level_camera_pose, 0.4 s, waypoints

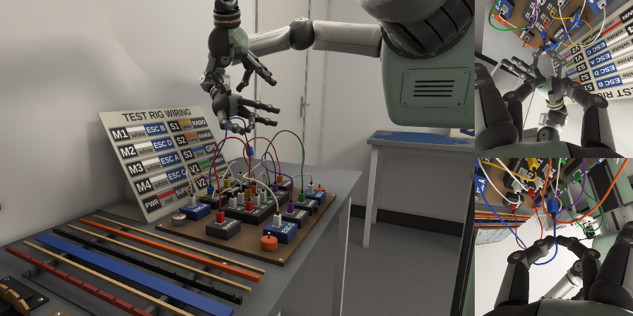R 17 100 814, 41 57 -71, 91 -22 35, 0, tips 0 -7 142, 23 103 129, 0 10 144, -23 104 128. L -16 -11 779, 4 88 47, -98 12 -14, 24, tips 0 21 145, 23 -102 130, 0 -21 146, -23 -102 129. Base. Camera 317, 0 21 98, 100 0 0
R504525454541557429591478535000t500500500i500500500m500500500r500500500 L496497445504588547402512486024t500500500i500500500m500500500r500500500 B500500500

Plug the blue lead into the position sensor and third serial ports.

R502523461542560432589489545000t500510495i500501499m500485493 L498497451509584554400508503024i500498499m500501500
